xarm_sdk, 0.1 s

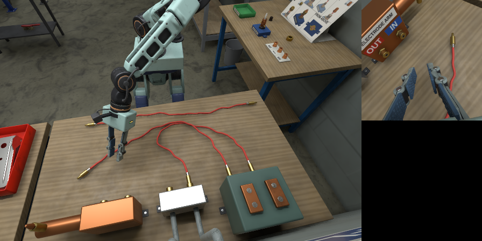R 607 -128 977, 47 -28 -84, -51 -86 0, 28. Base. Camera 907 104 1592, -57 3 -82, 7 100 -2
arm.set_servo_cartesian([607.5, -127.7, 977.0, -179.8, -33.3, -30.6])
arm.set_gripper_position(175)
base.move(0.0, 0.0, 0.0)

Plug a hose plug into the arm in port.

arm.set_servo_cartesian([597.4, -179.3, 973.4, -180.2, -33.2, -37.6])
